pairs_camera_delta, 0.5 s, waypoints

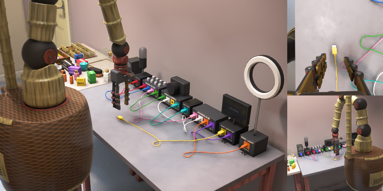R -107 36 1804, -1 91 42, 72 -29 63, 50. Base. Camera 1697, 0 -90 -43

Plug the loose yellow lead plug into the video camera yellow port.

position x=-1 y=+69 z=+30 rotation rx=+0.4 ry=+0.0 rz=+0.0 grip=-18 | base forward=+0 left=+0 turn_left=+0.0
